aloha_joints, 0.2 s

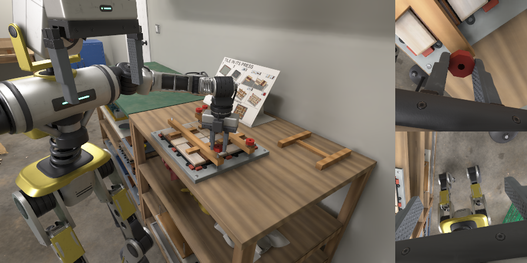R joints 152 16 -121 75 -33 100 -132, 394 -87 1258, 0 0 -100, 0 -100 0, 110. L joints 63 63 -53 114 84 -106 153, 395 293 956, 0 0 -100, 96 30 0, 31. Torso joints 394. Base. Camera 712 -301 1364, -50 73 -46, 82 57 2
[1.095, 1.099, -0.932, 1.987, 1.462, -1.845, 2.676, 0.28, 2.646, 0.277, -2.110, 1.314, -0.571, 1.750, -2.306, 1.00, 0.394, 0.000, 0.000, 0.000]

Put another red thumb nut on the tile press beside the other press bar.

[1.078, 1.101, -0.938, 1.996, 1.443, -1.825, 2.680, 0.20, 2.646, 0.277, -2.110, 1.314, -0.571, 1.750, -2.306, 1.00, 0.394, 0.000, 0.000, 0.000]
